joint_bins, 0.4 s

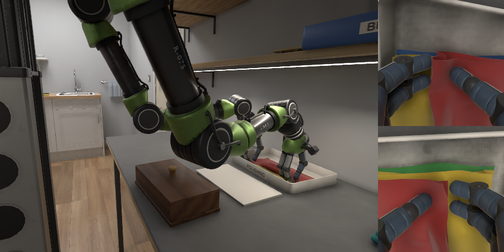R joints -16 20 81 -13 -62 -161, 648 -86 828, 2 0 -100, -100 2 -2, 17, tips 0 -18 145, 12 17 146, -12 16 146. L joints -12 19 83 -9 -61 -166, 646 116 827, 3 0 -100, 100 0 3, 18, tips 0 17 145, 12 -17 146, -12 -18 146. Torso joints 617. Base. Camera 6 -589 1147, 44 88 -20, 90 -45 1

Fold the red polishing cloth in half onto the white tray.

128 128 128 128 128 128 10 128 132 128 128 125 128 128 124 128 128 128 128 128 128 128 10 128 124 128 128 131 128 128 131 128 128 128 128 128
